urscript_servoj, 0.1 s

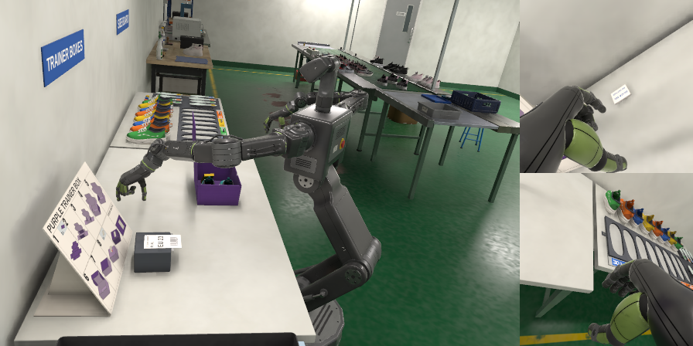R joints 53 102 -57 130 78 -47 26, 378 -368 167, 4 1 -100, 98 20 4, 57, tips 15 11 124, 21 83 125, 4 83 125, -13 83 121, -28 86 109. L joints 98 74 -113 86 59 -57 69, 513 542 88, -1 -1 -100, -73 -68 1, 49, tips 15 -3 126, 15 -91 125, 6 -43 74, -10 -40 66, -21 -39 60. Torso joints 395. Base. Camera -483 1628 839, 38 -84 -39, -88 -46 12
servoj([0.9337, 1.7747, -0.9919, 2.2649, 1.3562, -0.8180, 0.4466]) # right
rq_move(103) # right
set_thumb([0.015, 0.011, 0.124]) # right
set_index([0.021, 0.083, 0.125]) # right
set_middle([0.004, 0.083, 0.125]) # right
set_ring([-0.013, 0.083, 0.121]) # right
set_little([-0.028, 0.086, 0.109]) # right
servoj([1.7128, 1.2886, -1.9753, 1.4982, 1.0232, -0.9919, 1.2005]) # left
rq_move(125) # left
set_thumb([0.015, -0.003, 0.126]) # left
set_index([0.015, -0.091, 0.125]) # left
set_middle([0.006, -0.043, 0.074]) # left
set_ring([-0.010, -0.040, 0.066]) # left
set_little([-0.021, -0.039, 0.060]) # left
set_torso([0.395])
set_base([0.000, 0.000, 0.0000])

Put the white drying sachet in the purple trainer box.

rq_move(104) # right
set_middle([0.004, 0.084, 0.125]) # right
set_ring([-0.012, 0.084, 0.121]) # right
set_little([-0.028, 0.085, 0.110]) # right
servoj([1.6624, 1.1248, -2.0119, 1.2083, 1.1646, -0.8547, 1.0665]) # left
rq_move(137) # left
set_thumb([0.015, -0.005, 0.123]) # left
set_index([0.015, -0.084, 0.116]) # left
set_middle([0.006, -0.044, 0.075]) # left
set_base([0.000, 0.000, -0.0004])
